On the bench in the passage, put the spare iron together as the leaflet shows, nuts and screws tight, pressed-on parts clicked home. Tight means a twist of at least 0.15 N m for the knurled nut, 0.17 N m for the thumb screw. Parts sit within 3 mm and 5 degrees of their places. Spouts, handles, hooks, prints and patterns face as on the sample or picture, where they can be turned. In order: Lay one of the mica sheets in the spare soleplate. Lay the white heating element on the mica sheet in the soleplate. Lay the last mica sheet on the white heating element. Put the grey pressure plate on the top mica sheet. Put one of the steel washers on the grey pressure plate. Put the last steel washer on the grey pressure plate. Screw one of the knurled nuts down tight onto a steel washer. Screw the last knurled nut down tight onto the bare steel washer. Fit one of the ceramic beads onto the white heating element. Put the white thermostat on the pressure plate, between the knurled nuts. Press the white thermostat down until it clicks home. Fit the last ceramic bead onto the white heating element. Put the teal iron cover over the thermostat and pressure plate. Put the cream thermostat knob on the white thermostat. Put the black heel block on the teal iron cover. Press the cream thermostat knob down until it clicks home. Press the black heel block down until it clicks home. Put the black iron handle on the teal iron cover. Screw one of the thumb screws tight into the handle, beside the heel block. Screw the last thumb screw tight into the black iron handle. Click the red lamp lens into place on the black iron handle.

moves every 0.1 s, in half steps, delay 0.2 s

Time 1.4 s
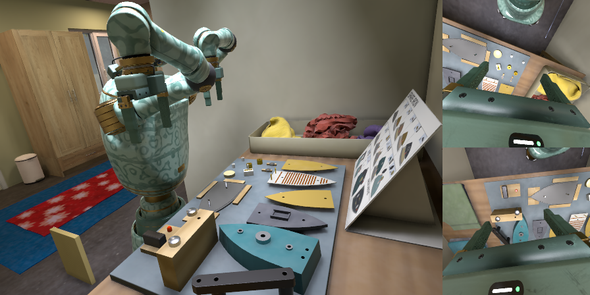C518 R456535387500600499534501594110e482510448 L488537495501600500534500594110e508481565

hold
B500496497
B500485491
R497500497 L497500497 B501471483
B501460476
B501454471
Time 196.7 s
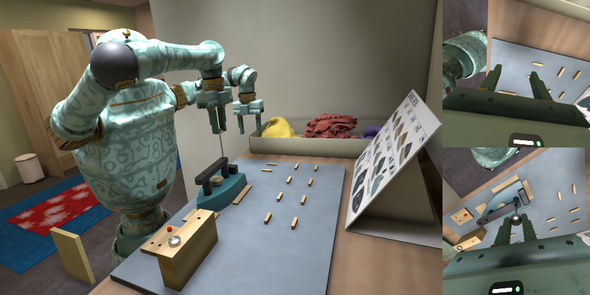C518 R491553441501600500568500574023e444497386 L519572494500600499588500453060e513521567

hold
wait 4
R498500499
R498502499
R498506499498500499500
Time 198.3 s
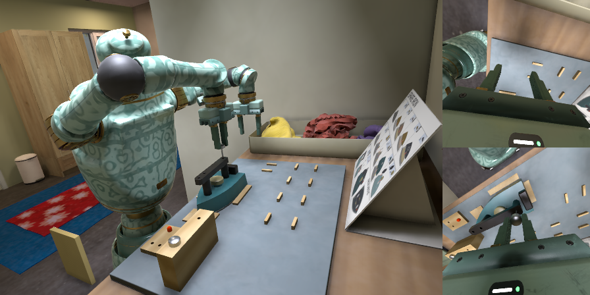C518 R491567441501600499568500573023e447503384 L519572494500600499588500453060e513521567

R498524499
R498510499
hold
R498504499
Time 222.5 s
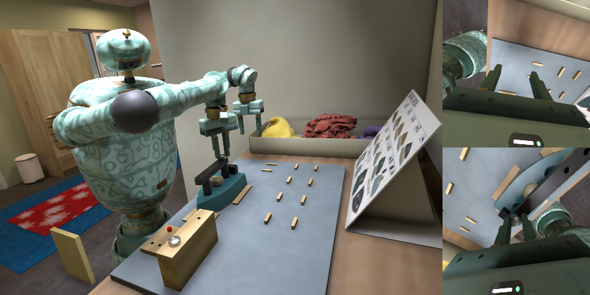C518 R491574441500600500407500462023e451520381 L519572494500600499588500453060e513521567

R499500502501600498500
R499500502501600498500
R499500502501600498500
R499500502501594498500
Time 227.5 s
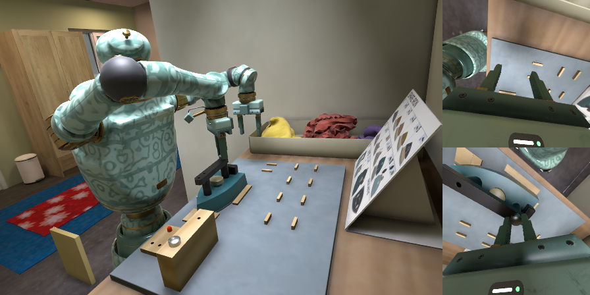C518 R491574441501600500471500596023e448504385 L519572494500600499588500453060e513521567

R498500499502610501500
R498500499502612501500
R498500499502612501500e502514494
R498500499503612499500
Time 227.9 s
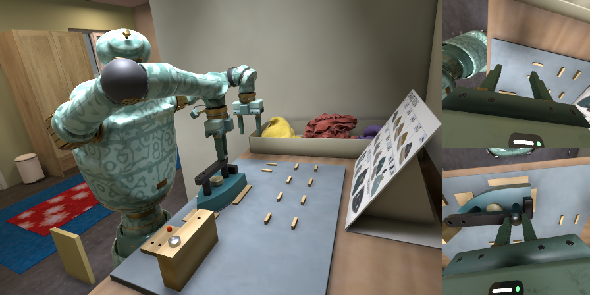C518 R491574441501600500543500590023e448505385 L519572494500600499588500453060e513521567

R498500499503612499500
R498500499501612498500
R496500499501612498500
R496500499501610498500
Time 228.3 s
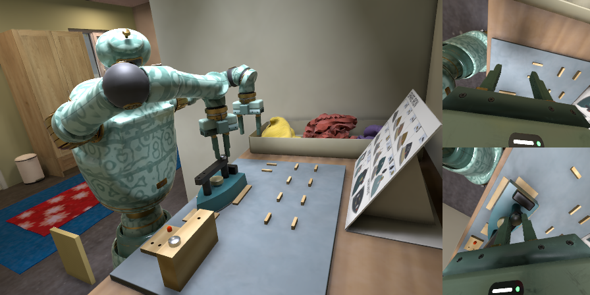C518 R491574441500600499596500527023e449507384 L519572495500600499588500453060e513521567

R496500501501612498500
R496500501501612498500
R497500501501612498500
R497500501501612498500
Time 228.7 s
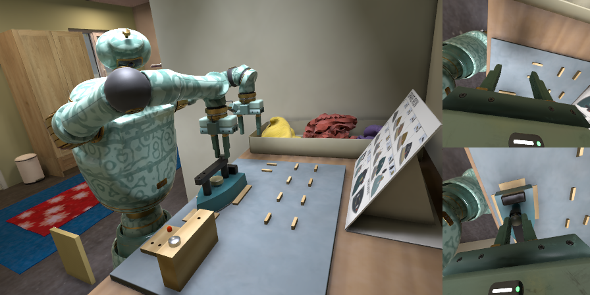C518 R491574441500600499584500446023e449510383 L519572494500600499588500453060e513521567

R497500501499612497500e503522492
R497500501499612497500
R497500501499612497500
R497500501500612500500
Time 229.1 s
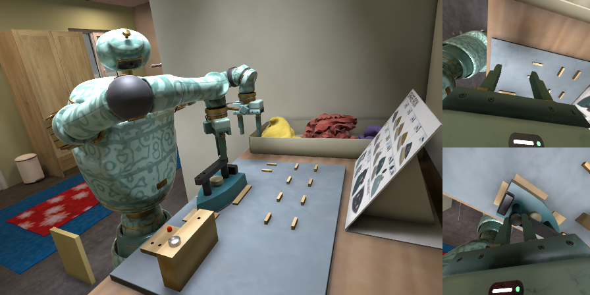C518 R491574441500600500515500401023e450513382 L519573494500600499588500453060e513521567

R497500501500612500500
R497500501500612500500
R499500502500612500500
R499498502500610500500
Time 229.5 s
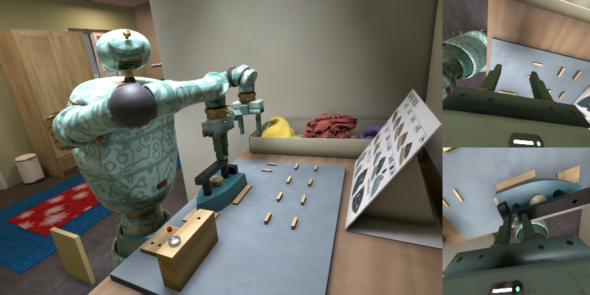C518 R491574441500600500436500423023e450517381 L519572494500600499588500453060e513521567

R499498502500610500500
R499498502500612500500
R499498502500612500500
R499498502500588500500
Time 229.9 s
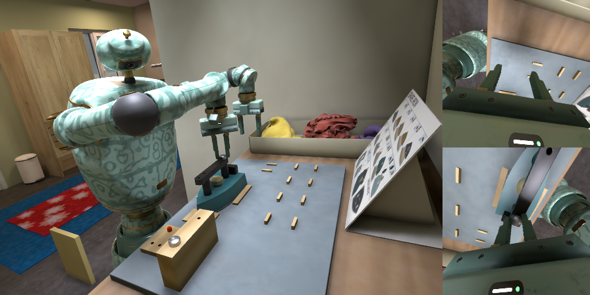C518 R491574441500600500400500496023e451522381 L519572494500600499588500453060e513521567

R499498502501544498500
R499498502501516498500
hold
hold
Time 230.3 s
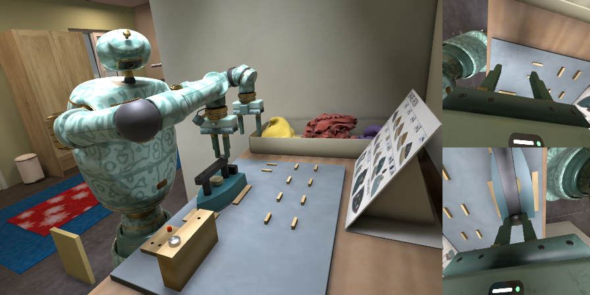C518 R491574441501600500410501543023e451525381 L519572494500600499588500453060e513521567

R500498500500504500510
hold
hold
hold
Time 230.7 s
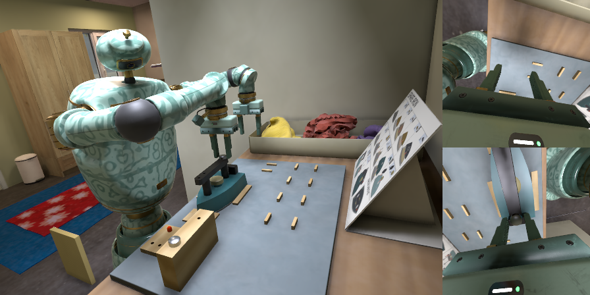C518 R491574441500600500410500545033e451525381 L519572494500600499588500453060e513521567

R496490494500498500500
R493472485500490500500
R487466459500472500500
R476474425500448500500
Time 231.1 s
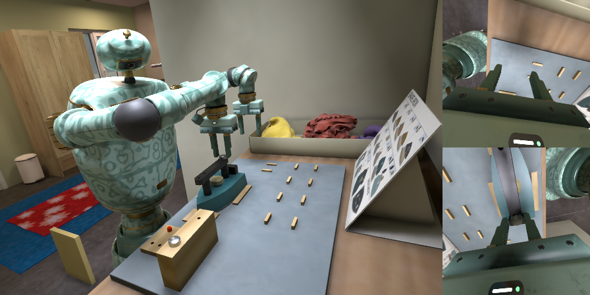C518 R491573440500600500410500544033e451525381 L519572494500600499588500453060e513521567

R469484402500434500500
R466492394500428500500
R466496394499426502503
R466498392497426501500
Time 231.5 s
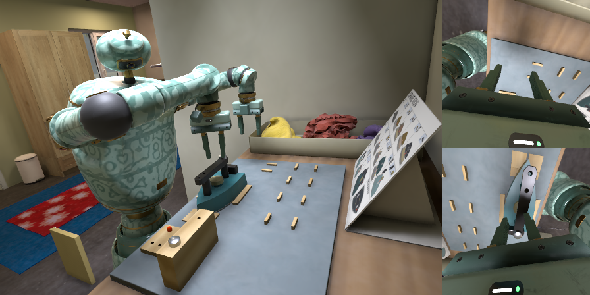C518 R486568423501600501400501505033e441519370 L519572494500600499588500453060e513521567

R466500392498426499500
R466502392500426500500
R466504392499426502500
R466506392497424501500
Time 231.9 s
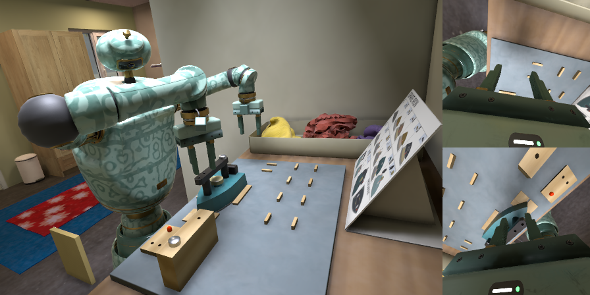C518 R478568400501600501413501451036e423516357 L519572494500600499588500453060e513521567

R466506392498424499500
R466510392498426499500
R468514395498428499500
R470516400498432499500
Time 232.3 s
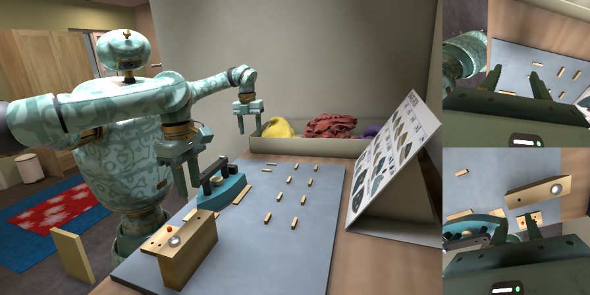C518 R471569376500600501454501411036e405516351 L519572494500600499588500453060e513521567

R476520419497444501500
R484522443497460501500
R492518469498478499500
R495508490
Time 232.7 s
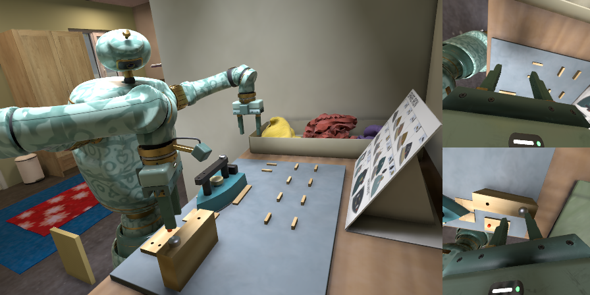C518 R465574356500600500498500400036e394518349 L519572494500600499588500453060e513521567

hold
hold
R500498500500500500500
hold
hold
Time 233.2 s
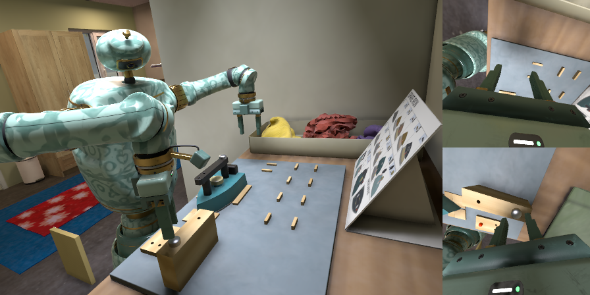C518 R464576354501600500504500400036e392519348 L519572494500600499588500453060e513521567

hold
R500516500
R500534500
R500536500
R500526500
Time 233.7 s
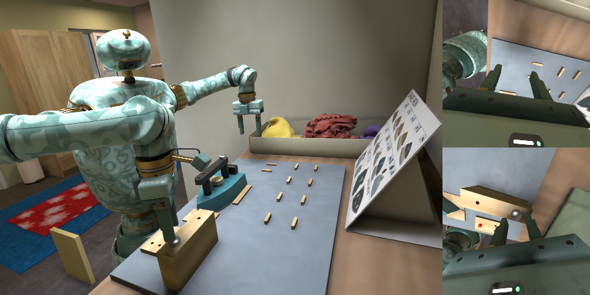C518 R465578354501600500504500400036e392520348 L519572494500600499588500453060e513521567

R499514502
R499502502500500500483
hold
hold
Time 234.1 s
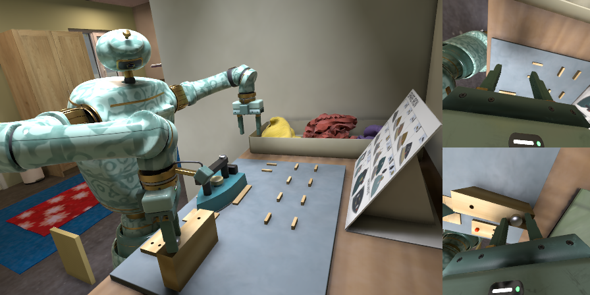C518 R465583354501600500504500400036e393522348 L519572494500600499588500453060e513521567

hold
R497496501500500500494
R498474499
R500448500
R499426502
R499414502
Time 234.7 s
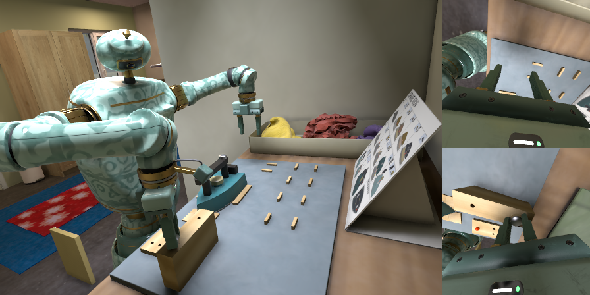C518 R465581353500600500504500400023e392522348 L519572494500600499588500453060e513521567

R500410500
R500412506499496502500
R506424536499478502500
R514440569500460500500
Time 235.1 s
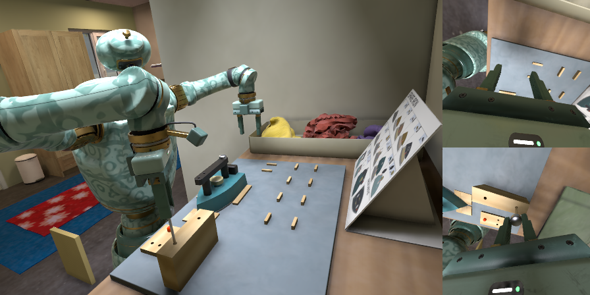C518 R465563354501600500504500400023e392515349 L519572494500600499588500453060e513521567

R519460596500444500500
R521476612500434500500
R522488616500430500500e550472520
R523494619500428500500
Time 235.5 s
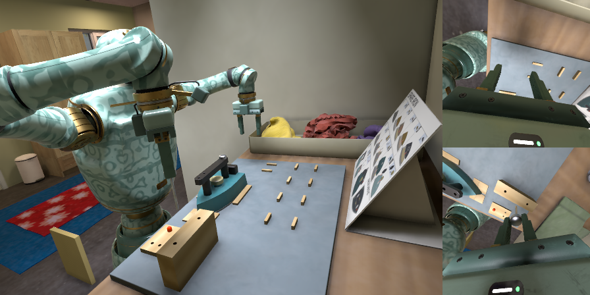C518 R467550367500600499531499405023e398507352 L519572494500600500588500453060e513521567

R522496621502428501500
R523502619502428501500
R523508613503432499500
R520514603503438499500
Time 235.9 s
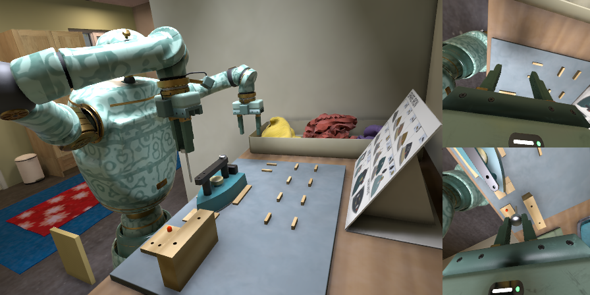C518 R472548393500600498576499435023e410501358 L519572494500600500588500453060e513521567

R513522575503456499500
R506526543502476501500
R503518516502490501500
R501506504
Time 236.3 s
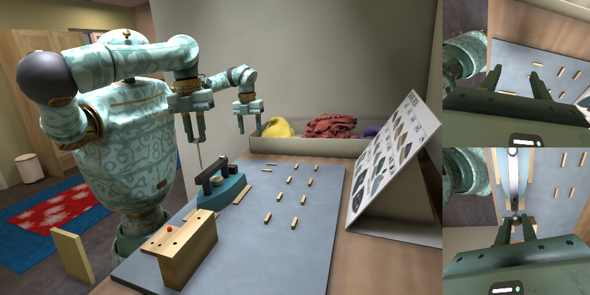C518 R477551414501600499596499473023e424500365 L519572495500600499588500453060e513521567

hold
hold
hold
hold
hold
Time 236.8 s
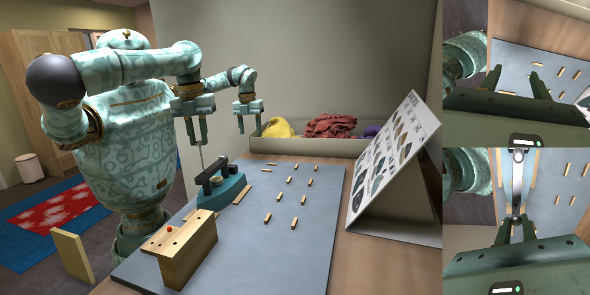C518 R477553416500600500597500478023e426501365 L519572494500600499588500453060e513521567

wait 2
R500502500501500498500
R500504500
R500508500
R499512502
R499526502
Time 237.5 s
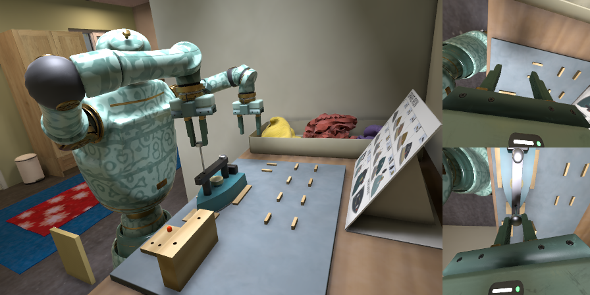C518 R477554416501600500597499477023e426501365 L519572494500600499588500453060e513521567

R498542499
R498550499
R499550502
R500548500
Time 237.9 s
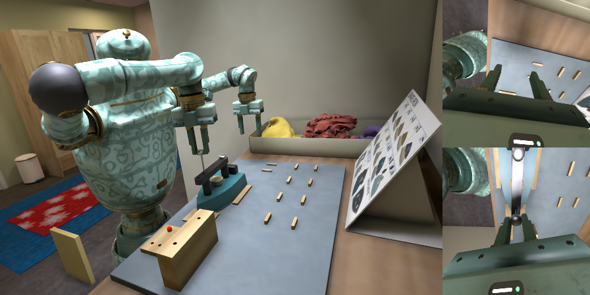C518 R477561416501600500597499478023e427505364 L519572494500600499588500453060e513521567

R498546499
R498536499
R499524502
R499512502
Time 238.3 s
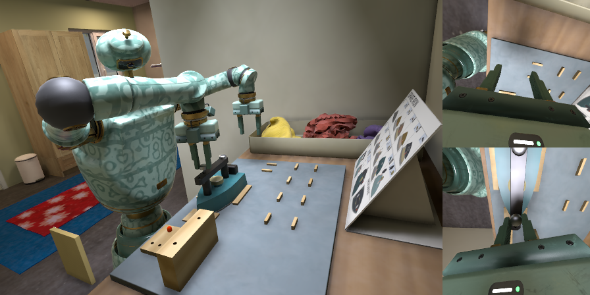C518 R477572416501600500597499478023e428511363 L519572494500600499588500453060e513521567

hold
hold
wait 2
R497504501500548500500
R497502501500596500500
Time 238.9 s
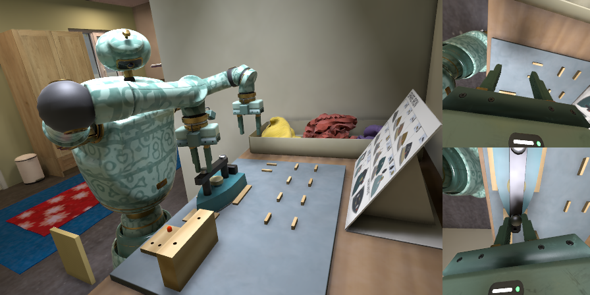C518 R477574416501600500597499477023e429512362 L519572494500600499588500453060e513521567

R499502502500614500500
R499502502500616500500
R499502502502616501500
R501502503503616499500
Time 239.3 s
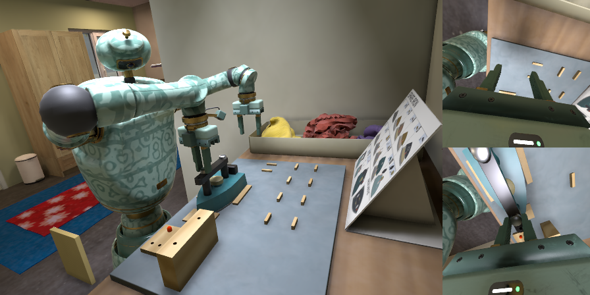C518 R477574416501600499570499429023e430514362 L519572494500600499588500453060e513521567

R501502503503616499500
R501502503503616499500
R502502501503616499500
R502502501503616499500
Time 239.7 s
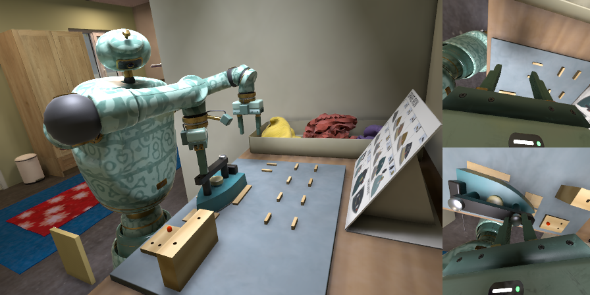C518 R477574416500600499491499400023e430518362 L519572494500600499588500453060e513521567

R502502501503616499500
R502502501503616499500
R503502499503616499500
R503502499501616498500
